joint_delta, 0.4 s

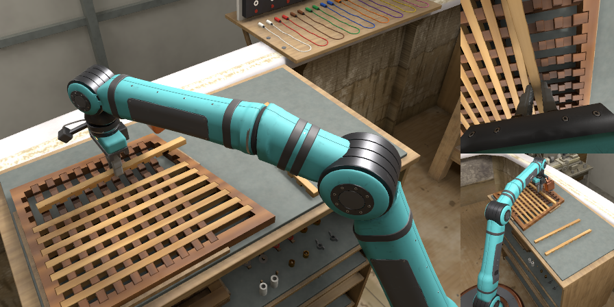R joints -47 24 68 0 88 118, 635 609 88, 0 1 -100, 95 32 0, 17. Camera -143 564 788, 70 -22 -67, -32 -95 -2

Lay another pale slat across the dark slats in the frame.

R485522489504487556483
